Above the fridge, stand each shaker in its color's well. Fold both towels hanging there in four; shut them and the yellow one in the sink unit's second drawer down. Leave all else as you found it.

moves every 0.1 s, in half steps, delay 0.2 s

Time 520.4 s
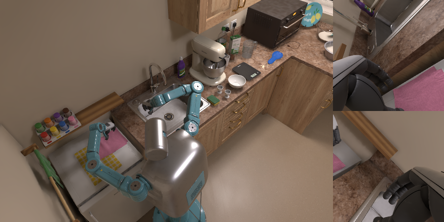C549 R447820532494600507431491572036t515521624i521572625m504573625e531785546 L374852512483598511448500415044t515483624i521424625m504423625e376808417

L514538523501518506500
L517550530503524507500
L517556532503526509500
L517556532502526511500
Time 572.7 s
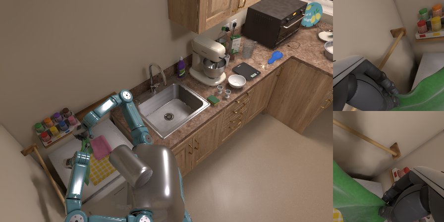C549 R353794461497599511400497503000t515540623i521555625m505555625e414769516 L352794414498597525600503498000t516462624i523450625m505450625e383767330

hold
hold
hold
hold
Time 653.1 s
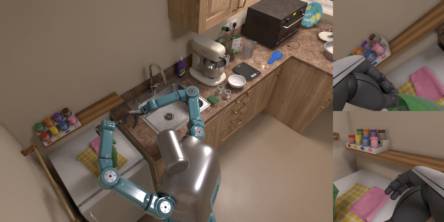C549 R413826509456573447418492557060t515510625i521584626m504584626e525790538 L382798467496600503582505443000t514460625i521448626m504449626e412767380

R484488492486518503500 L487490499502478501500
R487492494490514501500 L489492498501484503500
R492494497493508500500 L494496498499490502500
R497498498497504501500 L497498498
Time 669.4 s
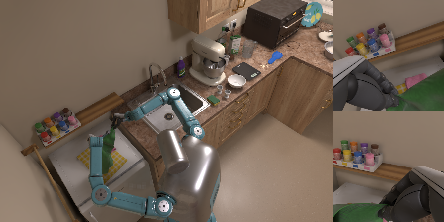C549 R394805488446578468440492580000t514539625i520548625m505547625e492782529 L373807460512595529586504449000t514460625i521448626m504449626e402780364

hold
hold
hold
hold
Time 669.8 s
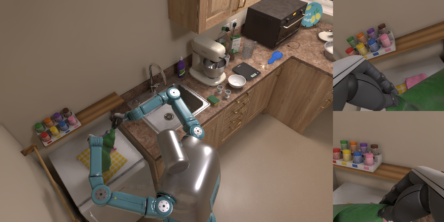C549 R394805488446578468440492580000t514539625i520548625m505547625e492782529 L373807460512595529586504449000t514460625i521448626m504449626e402780364

hold
hold
hold
hold
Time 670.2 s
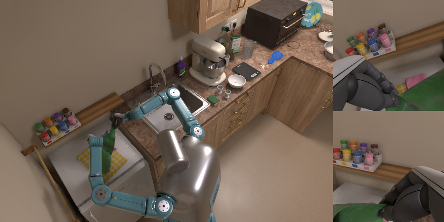C549 R394805488446578468440492580000t514539625i520548625m505547625e492782529 L373807460512595529586504449000t514460625i521448626m504449626e402780364

hold
hold
hold
hold
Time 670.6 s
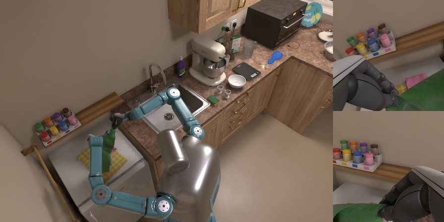C549 R394805488446578468440492580000t514539625i520548625m505547625e492782529 L373807460512595529586504449000t514460625i521448626m504449626e402780364

hold
hold
hold
hold
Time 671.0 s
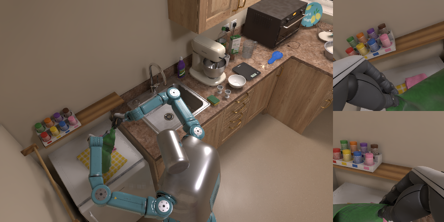C549 R394805489446578468440492580000t514539625i520548625m505547625e492782529 L373807460512595529586504449000t514460625i521448626m504449626e402780364

hold
hold
hold
hold
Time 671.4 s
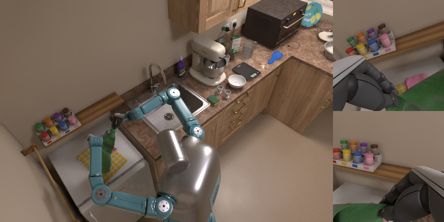C549 R394805489446578468440492580000t514539625i520548625m505547625e492782529 L373807460512595529586504449000t514460625i521448626m504449626e402780364

hold
hold
hold
hold
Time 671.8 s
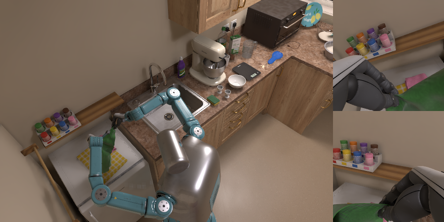C549 R394805489446578468440492580000t514539625i520548625m505547625e492782529 L373807460512595529586504449000t514460625i521448626m504449626e402780364

hold
hold
hold
hold
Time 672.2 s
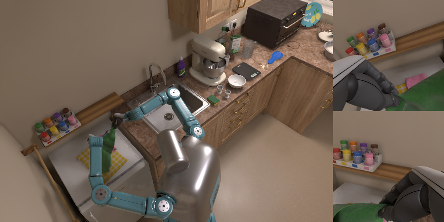C549 R394805489446578468440492580000t514539625i520548625m505547625e492782529 L373807460512595529586504449000t514460625i521448626m504449626e402780364

hold
hold
hold
hold
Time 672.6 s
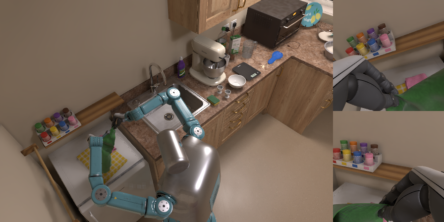C549 R394805488446578468440492580000t514539625i520548625m505547625e492782529 L373807460512595529586504449000t514460625i521448626m504449626e402780364

hold
hold
hold
hold
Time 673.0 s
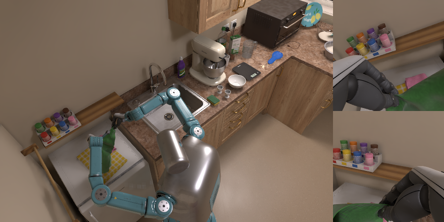C549 R394805489446578468440492580000t514539625i520548625m505547625e492782529 L373807460512595529586504449000t514460625i521448626m504449626e402780364

hold
hold
hold
hold
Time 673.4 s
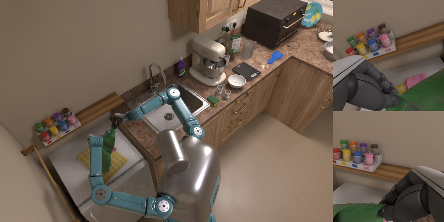C549 R394805489446578468440492580000t514539625i520548625m505547625e492782529 L373807460512595529586504449000t514460625i521448626m504449626e402780364

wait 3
Lt503478491i499514494m500507496
Lt502493497i500502499m500496499
Lt501513499i500484500m500480501
Lt501523499i500478500m500477499
Lt501524500i500479499
Lt500514500i500487499m500490499
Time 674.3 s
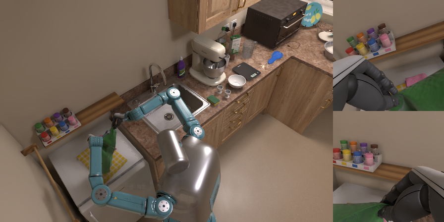C549 R394805489446578468440492580000t514539625i520548625m505547625e492782529 L373807460512595529586504449011t515464624i521440626m504437626e402780364

Lm500496500
Li500498500
hold
hold
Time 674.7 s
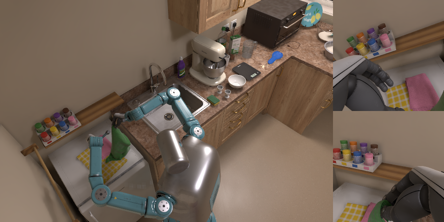C549 R394805489446578468440492580000t514539625i520548625m505547625e492782529 L373807460512595529586504449045t515483624i521423625m504423625e402780364

R500498500503500499500 L498498499
R500494500505500496500 L494494494
R501486498507500493500 L487488487
R500478496510500488500 L479484481503502499500
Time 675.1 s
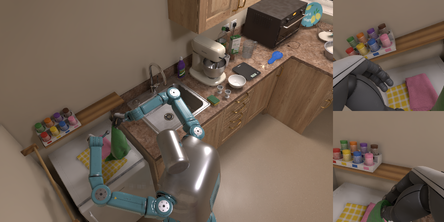C549 R394804489447579469440491580000t514539625i520548625m505547625e492782529 L372807460512595529586504449046t515484624i521423625m504423625e402780364

R499474494513500484500 L473486475505504496500
R498472496515500484500 L472498470510506492500
R498470496515500484500 L473506468515510488500
R499466494515500484500 L474510467517512485500
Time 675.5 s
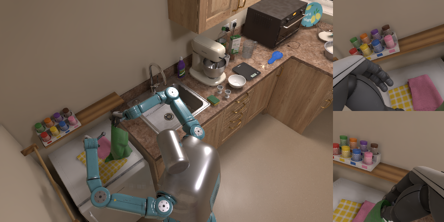C549 R394800488455586475439491579000t514539625i520548625m505547625e489777526 L368804456515594531585504448046t515484624i521423625m504423625e401781361

R499462494514500485500e486460467 L474510467517512485500
R499458494515502488500 L474512467514512485500
R499456494514504490500 L476514470514510485500
R499456494514502490500 L481518481516510486500e496526483
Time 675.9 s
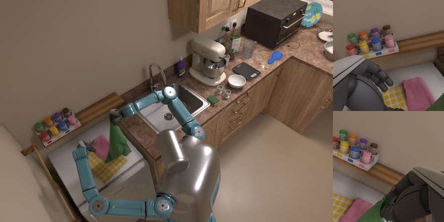C549 R394793488465592485438489578000t514539625i520548625m505547625e485770519 L363806449527588540581502441046t515484624i521423625m504423625e399788354

R499456494515502488500 L490526493516508486500
R498456496515502488500 L497534508514506485500
R499458494515502488500 L502540518514506485500
R499458494514502490500 L505542522516506486500
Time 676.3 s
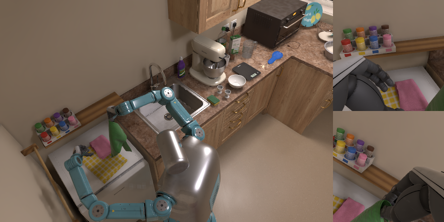C549 R394784487473596496439486578000t514539625i520548625m505547625e481763511 L360810447539579547577500436046t515484624i521423625m504423625e398794351

R498458496514504490500 L505542522515504488500
R498464496514502490500 L504538519514504490500
R499470494510502492500 L505530515511504490500
R498478496506502494500 L504520512507502493500
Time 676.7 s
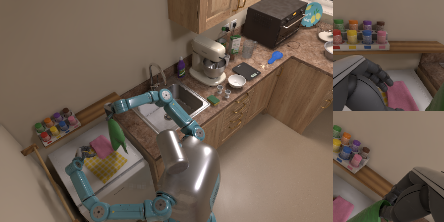C549 R394775486481598506439483578000t514539625i520548625m505547625e478758503 L361818451548570553574500433046t515484624i521423625m504423625e398803353

R498486499505500496500 L503514507505502496500
Re502490494 L501506503
hold
hold
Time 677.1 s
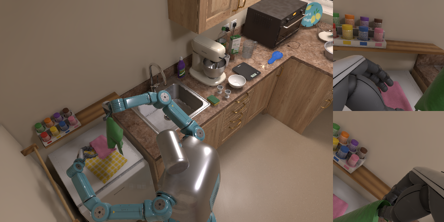C549 R394771486485598511439482577000t514539625i520549625m505547625e476755497 L362822453552564556573500431046t515484624i521423625m504423625e398808354

hold
hold
hold
hold
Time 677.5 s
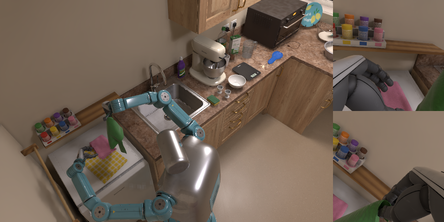C549 R394771486485598511439482577000t514539625i520549625m505547625e476754497 L362822453552564556573500431046t515484624i521423625m504423625e398808354

hold
hold
hold
hold
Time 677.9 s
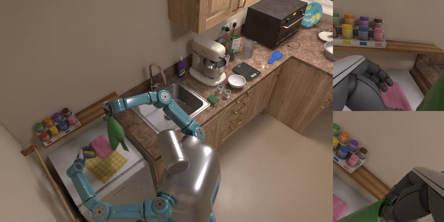C549 R394771486485598511439482577000t514539625i520549625m505547625e476754497 L362822453552564556573500431046t515484624i521423625m504423625e398808354

hold
hold
hold
hold
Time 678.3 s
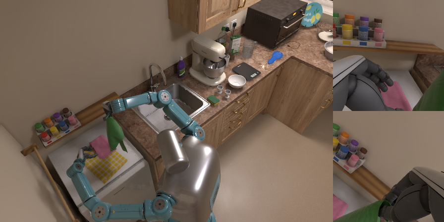C549 R394771486485598511439482577000t514539625i520549625m505547625e476754497 L362822453552564556573500431046t515484624i521423625m504423625e398808354

hold
hold
hold
hold
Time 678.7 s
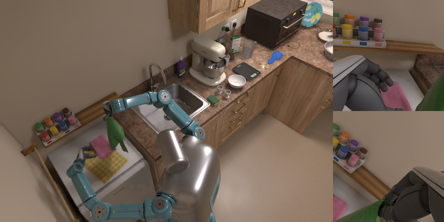C549 R394771486485598511439482577000t514539625i520549625m505547625e476754497 L362822453552564556573500431046t515484624i521423625m504423625e398808354

hold
hold
hold
hold
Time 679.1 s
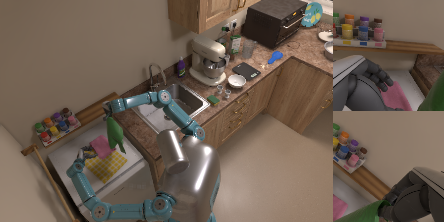C549 R394771486485598511439482577000t514539625i520549625m505547625e476754497 L362822453552564556573500431046t515484624i521423625m504423625e398808354

hold
hold
hold
hold
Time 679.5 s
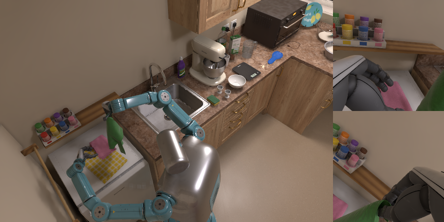C549 R394771486485598511439482577000t514539625i520549625m505547625e476754497 L362822453552564556573500431046t515484624i521423625m504423625e398808354

hold
hold
hold
hold
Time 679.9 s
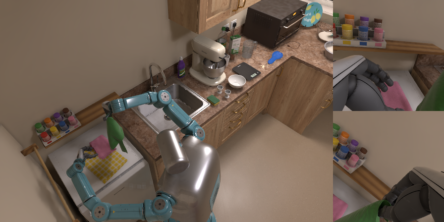C549 R394771486485598511439482577000t514539625i520549625m505547625e476754497 L362822453552564556573500431046t515484624i521423625m504423625e398808354

hold
hold
hold
hold
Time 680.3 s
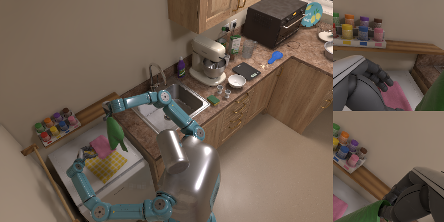C549 R394771486485598511439482577000t514539625i520549625m505547625e476754497 L362822453552564556573500431046t515484624i521423625m504423625e398808354

hold
hold
hold
hold
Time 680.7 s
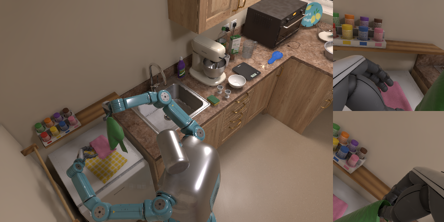C549 R394771486485598511439482577000t514539625i520549625m505547625e476754497 L362822453552564556573500431046t515484624i521423625m504423625e398808354

hold
hold
hold
hold
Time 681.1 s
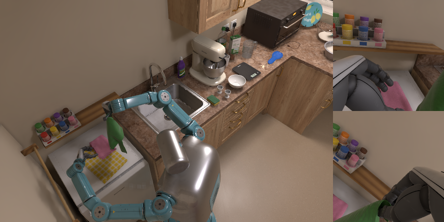C549 R394771486485598511439482577000t514539625i520549625m505547625e476754497 L362822453552564556573500431046t515484624i521423625m504423625e398808354

hold
hold
hold
R502500501499504502500 L506502499500502500500
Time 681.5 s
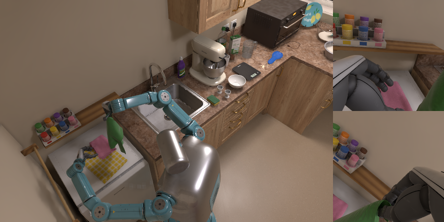C549 R394771486485598511439482577000t514539625i520549625m505547625e476754497 L362822453552564556573500431046t515484624i521423625m504423625e398808354

R503500502500508504500 L511504498500506500500
R504500505501512506500 L518504498501510498500
R503500507500514507500 L523506498501514498500
R503500507499516509500 L525508497501516498500
R505500508499518509500 L527508496501516498500
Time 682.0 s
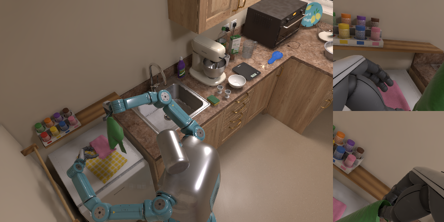C549 R395771487483598511443481580000t514539625i520549625m505547625e476754497 L364823453555564554570500429046t515484624i521423625m504423625e398809354

R506500506499518509500 L527506496501516498500
R504500505502516508500 L527506496499516497500
R504500505502516508500 L525508497501516498500
R504500505499516509500 L527508496501516498500
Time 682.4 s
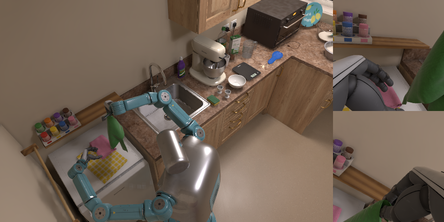C549 R395771488478597513455478587000t514539625i520549625m505547625e476754497 L370824452561563548561500421046t515484624i521423625m504423625e398811354

R506502506499516509500 L527508496500516500500
R505502508500518507500 L525506497500516500500
R503500507500516507500 L524506496501516498500
R502500504500514507500 L519506496499512497500
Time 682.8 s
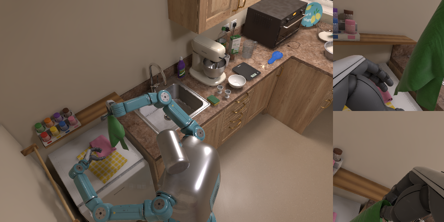C549 R396771489473595516467475591000t514539625i520549625m505547625e476754496 L376826451567562540551500414046t515484624i521423625m504423625e398813355

R502500504501510506500 L516504498501508498500
R503500502501506503500 L512502500500506500500
R502500501 L504502500500504500500
hold
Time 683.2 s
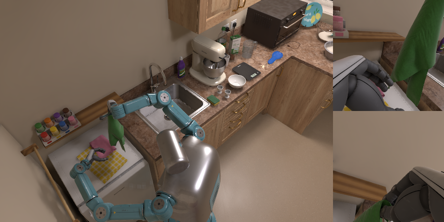C549 R397771491470593520478473594000t514539625i520549625m505547625e476754495 L380827450571562534543500410046t515484624i521423625m504423625e399814356

hold
hold
hold
hold
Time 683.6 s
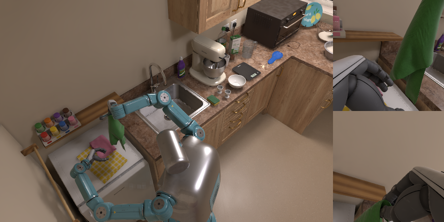C549 R397771491470593520479473594000t514539625i520549625m505547625e476754495 L381827450572562533542500409046t515484624i521423625m504423625e399814356

hold
hold
hold
hold
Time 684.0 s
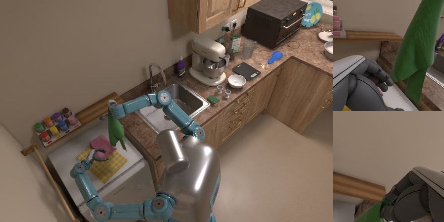C549 R397771491470593520479473594000t514539625i520549625m505547625e476754495 L381827450572562533542500409046t515484624i521423625m504423625e399814356

hold
hold
hold
hold
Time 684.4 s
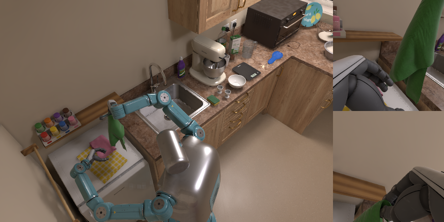C549 R397771491470593520479473594000t514539625i520549625m505547625e476754495 L381827450572562533542500409046t515484624i521423625m504423625e399814356

hold
hold
hold
hold
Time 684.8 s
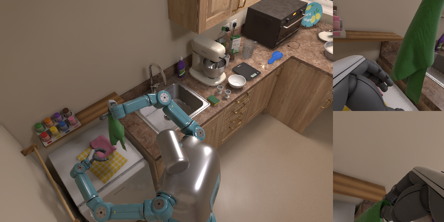C549 R397771491470593520479473594000t514539625i520549625m505547625e476754495 L381827450572562533542500409046t515484624i521423625m504423625e399814356

hold
hold
hold
hold
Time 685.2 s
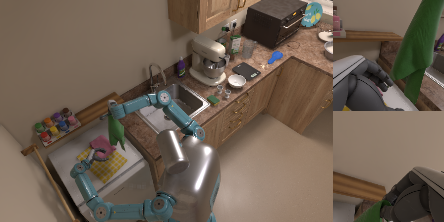C549 R397771491470593520479473594000t514539625i520549625m505547625e476754495 L381827450572562533542500409046t515484624i521423625m504423625e399814356

hold
hold
R500500500499500502500
hold
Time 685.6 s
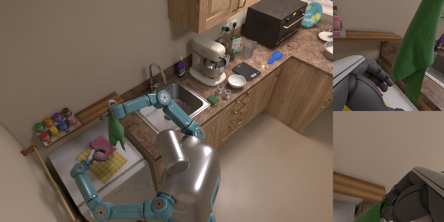C549 R397771491470593520479473594000t514539625i520549625m505547625e476754495 L381827450572562533542500409046t515484624i521423625m504423625e399814356

hold
hold
hold
R500500500501494498500
